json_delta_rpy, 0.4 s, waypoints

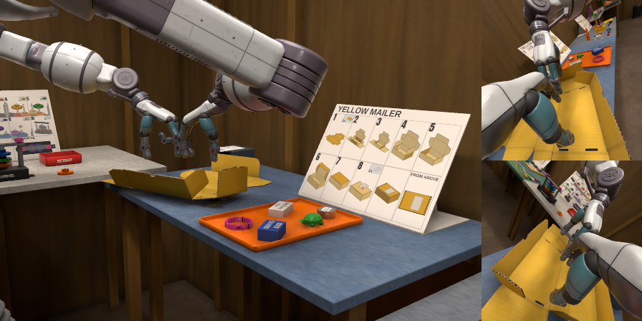R 655 -68 125, 11 3 -99, 1 100 3, 77, tips 21 9 153, 30 108 155, 5 105 155. L 637 60 119, -9 -15 -98, -31 94 -12, 54, tips 22 -6 153, 21 -106 156, 9 -54 93. Base. Camera -427 -907 362, 83 53 -19, 54 -84 0

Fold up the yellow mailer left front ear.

{"right": {"position": {"x": -3.0, "y": 20.8, "z": -86.8}, "rotation": {"roll": -2.2, "pitch": -2.0, "yaw": 0.0}, "grip": 0.67, "thumb": {"thumb_x": 0.2, "thumb_y": -0.8, "thumb_z": 0.0}, "index": {"index_x": 0.0, "index_y": 0.6, "index_z": 0.0}, "middle": {"middle_x": 0.5, "middle_y": 3.9, "middle_z": -0.2}}, "left": {"position": {"x": -71.1, "y": 31.8, "z": 13.1}, "rotation": {"roll": -11.8, "pitch": -6.7, "yaw": -8.1}, "grip": 0.39, "thumb": {"thumb_x": 0.1, "thumb_y": -6.7, "thumb_z": -0.4}, "index": {"index_x": 0.0, "index_y": 3.1, "index_z": -1.6}, "middle": {"middle_x": 0.0, "middle_y": 0.2, "middle_z": 0.0}}, "base": {"forward": 0.0, "left": 0.1, "turn_left": 0.0}}
